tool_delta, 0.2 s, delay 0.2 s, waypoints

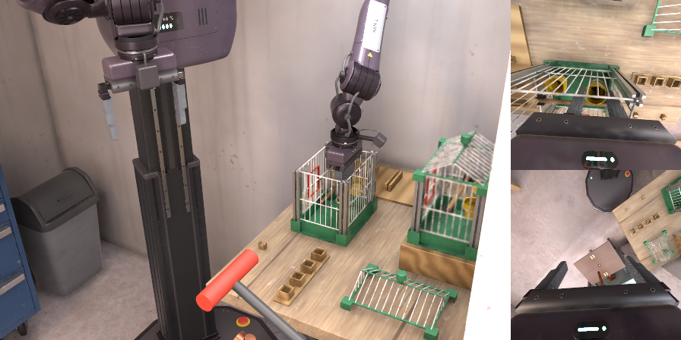R -201 385 917, 0 100 0, 88 0 47, 110. L 190 727 1274, 1 100 0, -54 1 -84, 39. Base. Camera 863, -2 47 88, 100 4 0

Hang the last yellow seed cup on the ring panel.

R500500500500500500500 L499500522500500500494 B499500500
